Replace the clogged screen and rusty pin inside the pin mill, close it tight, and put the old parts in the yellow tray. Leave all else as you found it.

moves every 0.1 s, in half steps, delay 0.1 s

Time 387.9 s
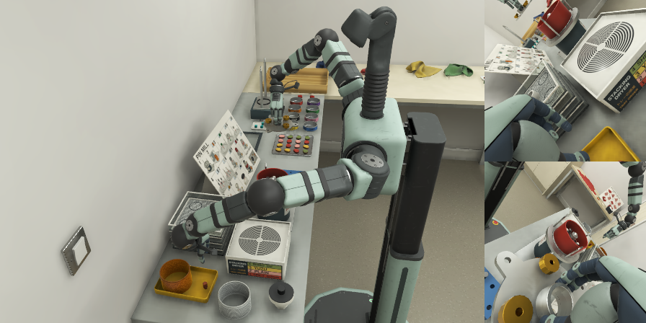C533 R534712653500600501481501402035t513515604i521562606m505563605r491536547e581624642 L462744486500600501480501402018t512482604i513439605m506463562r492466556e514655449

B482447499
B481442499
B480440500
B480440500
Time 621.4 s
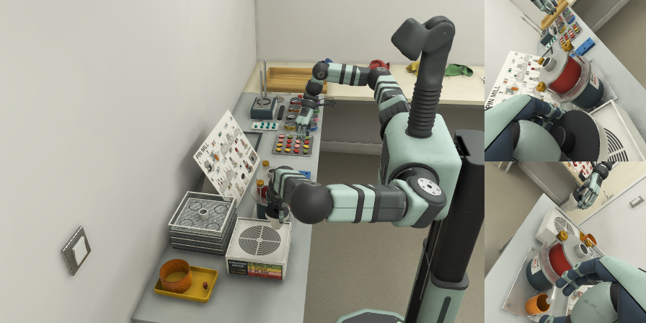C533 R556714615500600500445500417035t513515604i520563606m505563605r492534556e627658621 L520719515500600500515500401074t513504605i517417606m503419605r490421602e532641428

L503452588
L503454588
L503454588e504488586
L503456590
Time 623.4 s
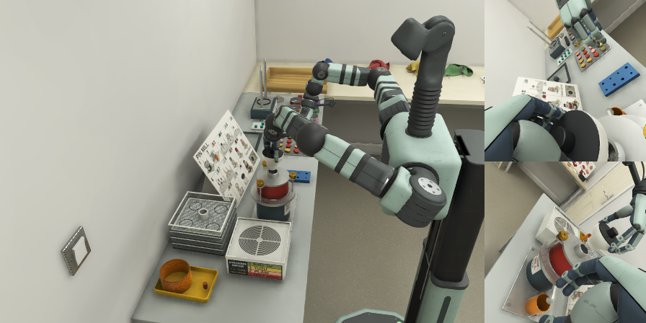C533 R556714615500600500444500417035t513515604i520563606m505563605r492534556e627658621 L521706573500600500514500401074t512504605i517417606m503419605r490421602e543640482

hold
hold
hold
L502500498501500494500
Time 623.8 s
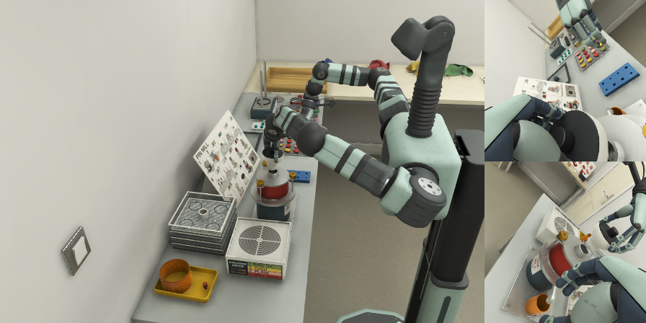C533 R556714615500600500445500417035t513515604i520563606m505563605r492534556e627658621 L521706572500600500515500401074t512504605i517417606m503419605r490421602e543640482

L500502498503500488500
L500502498
Lt501483502
L504498498502500500500
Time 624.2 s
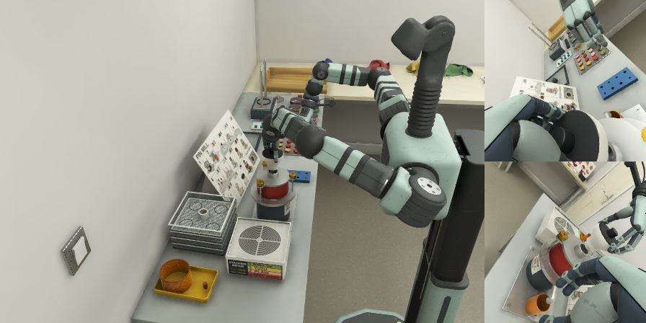C533 R556714615500600500445500417035t513515604i520563606m505563605r492534556e627658621 L520707573505600502515501401074t512504605i517417606m503419605r490421602e543642482

hold
hold
hold
L502500496
hold
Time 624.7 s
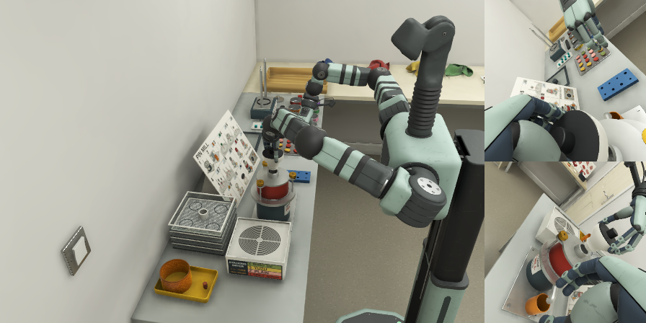C533 R556714615500600500445500417035t513515604i520563606m505563605r492534556e627658621 L521707573506600502515501401074t512504605i517417606m503419605r490421602e542642482

L502502496
L502506496
L502508496
L504508496
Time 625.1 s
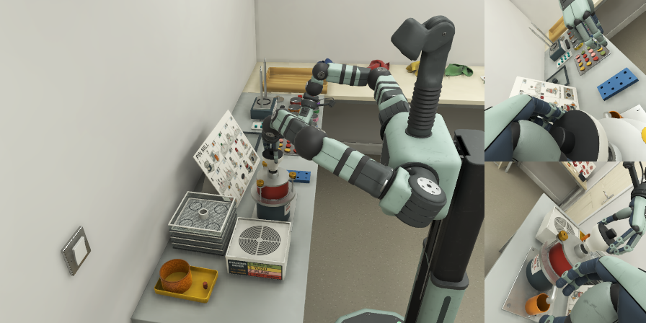C533 R556714615500600500445500417035t513515604i520563606m505563605r492534556e627658621 L521708572506600502515501401073t512504605i517417606m503419605r490421602e542643482

L504504498
L502502498
L502502498
L504504496
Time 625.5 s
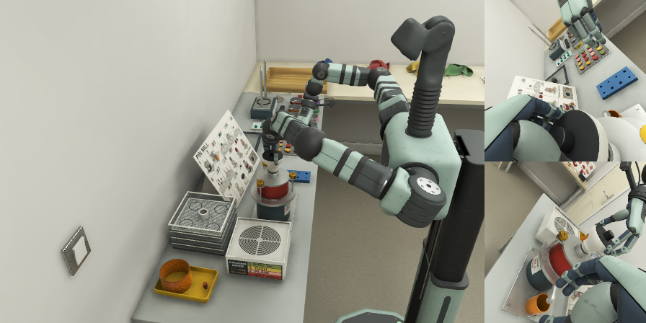C533 R556714615500600500445500417035t513515604i520563606m505563605r492534556e627658621 L520709573506600502515501401073t512504605i517417606m503419605r490421602e542643482

L504504496t502483502i499505501
L502502496
L502504496
L504508498
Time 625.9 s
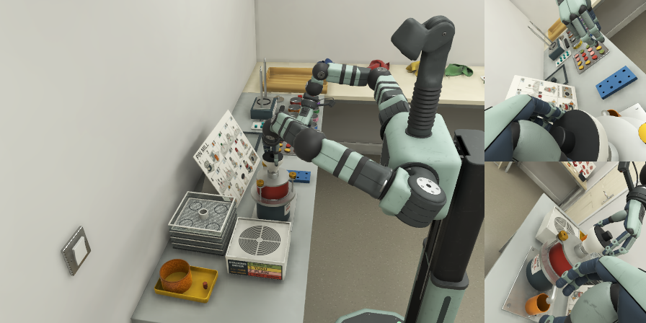C533 R556714615500600500445500417035t513515604i520563606m505563605r492534556e627658621 L520711572506600502515501401073t513504605i517417606m503419605r490421602e542644482

L504510498
L502510496
L502508496
L502508496t499484502i500506501
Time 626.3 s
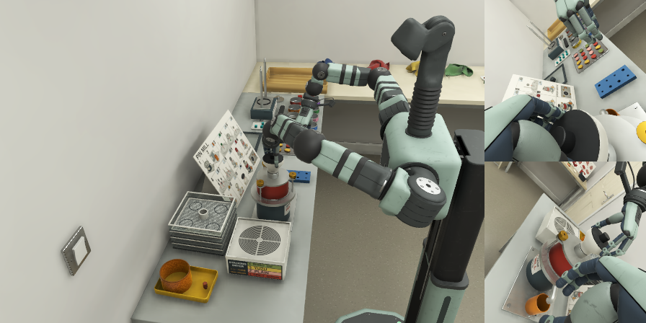C533 R556714615500600500445500417035t513515604i520563606m505563605r492534556e627658621 L521713572506600502515501401074t513504605i517417606m503419605r490421602e541645482

L502508498e499520506
L502498496e503504506
hold
hold
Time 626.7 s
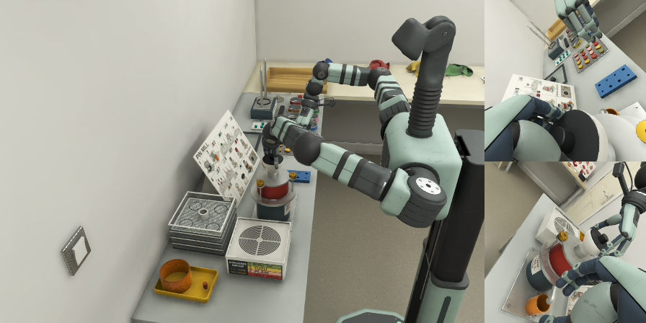C533 R556714615500600500445500417035t513515604i520563606m505563605r492534556e627658621 L520713572505600502515502401074t512505605i517417606m503419605r490421602e541646482

hold
hold
hold
Lt501486502i499504501m501505500
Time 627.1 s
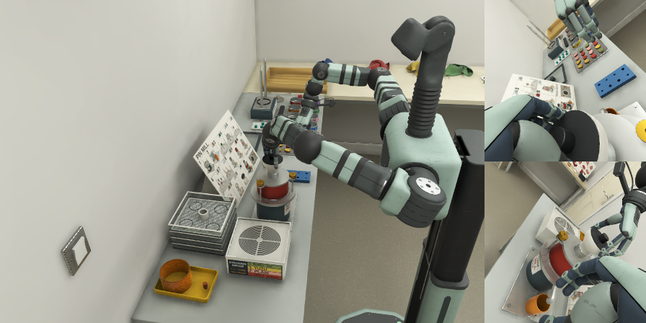C533 R556714615500600500445500417035t513515604i520563606m505563605r492534556e627658621 L520713572506600502515501401074t512505605i517417606m504419606r490421602e541645482

L502500496500498500500t500495501i500501500m500502500
Lt500501500i500499500m500499500
L504498498500500500500r500499500
Li500499500m500499500r500498500
L504496498t500499500i500499500m500499500
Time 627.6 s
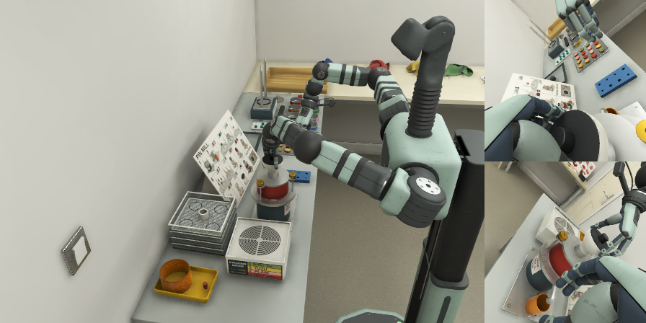C533 R556714615500600500445500417035t513515604i520563606m505563605r492534556e627658621 L521713572506600502515501401078t512507604i517416606m503418606r490420602e541645482

L502484496t500501500m500497500r500497500
L502468496t500503499m500497500r500496500
L502456496i500499500m500496500r500496500
L504450496i500497499m500495500r500494500
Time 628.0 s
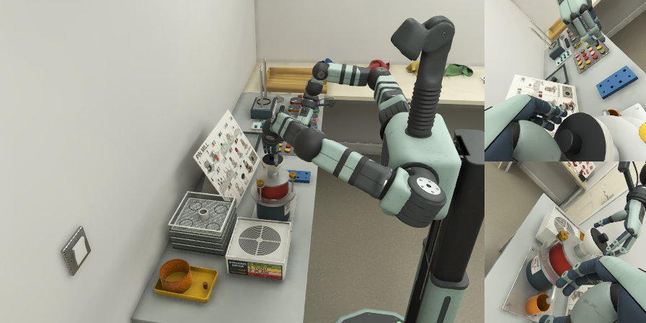C533 R556714615500600500445500417035t513515604i520563606m505563605r492534556e627658621 L521707572506600502515501401081t512509603i517415606m503414606r490415602e542642482

L504444498t501501500i500497499r500494500
L505440491t501501500i500497499
L514448458498500502500
L524458419
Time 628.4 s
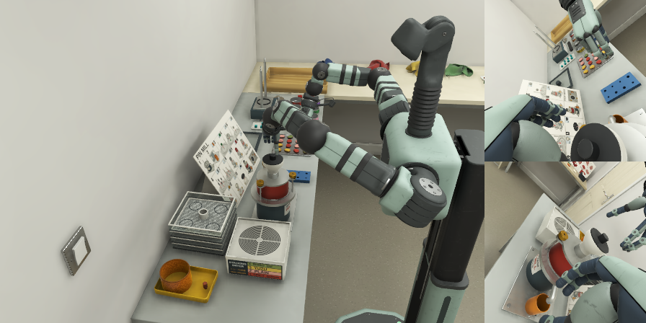C533 R556714615500600500445500417035t513515604i520563606m505563605r492534556e627658621 L522696568505600502515501401081t513511603i518412604m503411606r490410602e543635478

L531470390498500502500i500499500
L534482380498500504500e475468390
L538494378
L541500381498502502500
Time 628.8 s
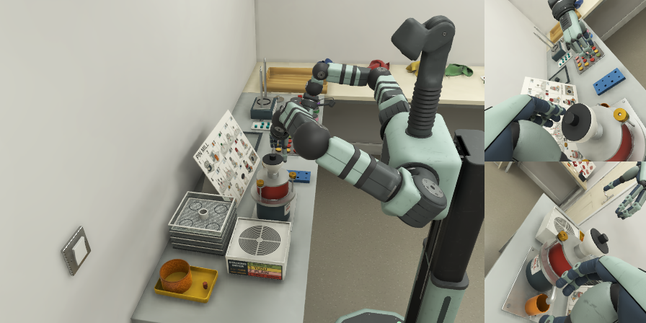C533 R556714615500600500445500417035t513515604i520563606m505563605r492534556e627658621 L528692546502600501515501401081t513510603i518412605m503411606r490410602e538627454

L538500394498502502500
L531500408498500502500
L523500429498500502500
L517500452
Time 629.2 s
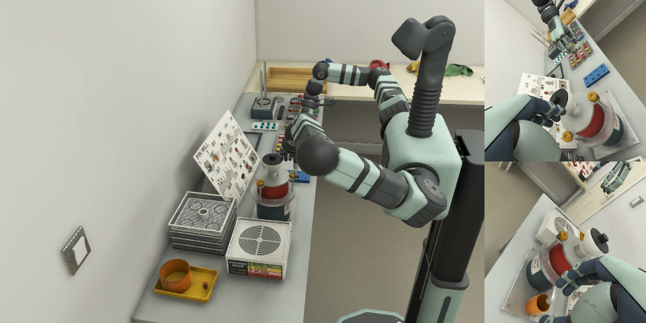C533 R556714615500600500445500417035t513515604i520563606m505563605r492534556e627658621 L535692526500600501515501401081t513510603i518412605m503411606r490410602e539624436

L510500475498500500500
hold
hold
hold
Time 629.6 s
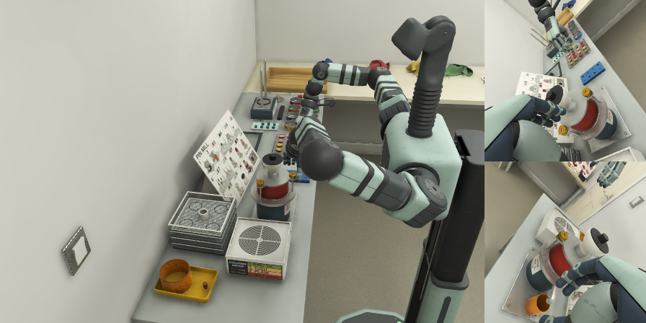C533 R556714615500600500445500417035t513515604i520563606m505563605r492534556e627658621 L535693525500600500515500401081t513510603i518412605m503411606r490410602e539623434

hold
hold
hold
hold
hold
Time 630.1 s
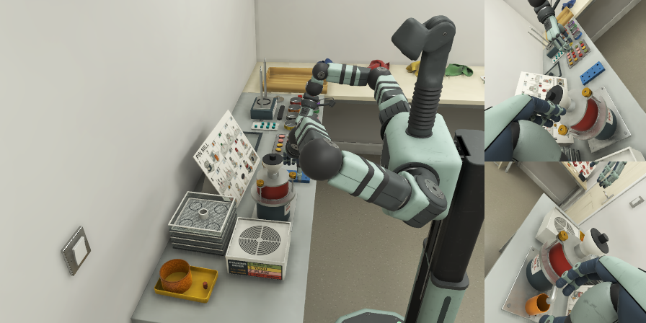C533 R556714615500600500445500417035t513515604i520563606m505563605r492534556e627658621 L535693525500600500515500401081t513510603i518412605m503411606r490410602e539623434

hold
hold
hold
hold
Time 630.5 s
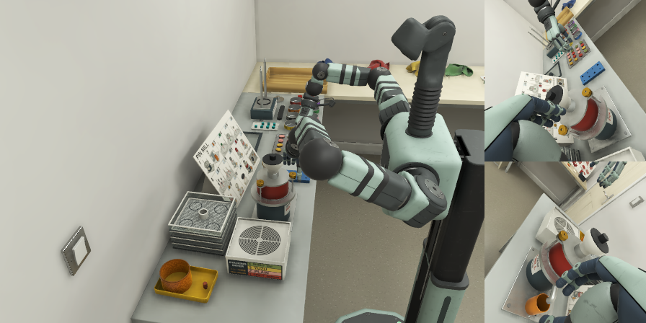C533 R556714615500600500445500417035t513515604i520563606m505563605r492534556e627658621 L535693525500600500515500401081t513510603i518412605m503411606r490410602e539623434

hold
hold
hold
hold
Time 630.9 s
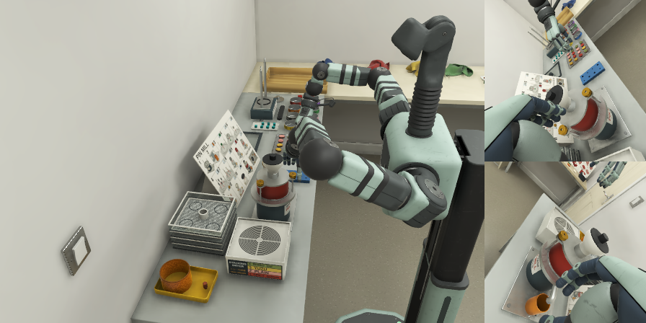C533 R556714615500600500445500417035t513515604i520563606m505563605r492534556e627658621 L535693525500600500515500401081t513510603i518412605m503411606r490410602e539623434

done
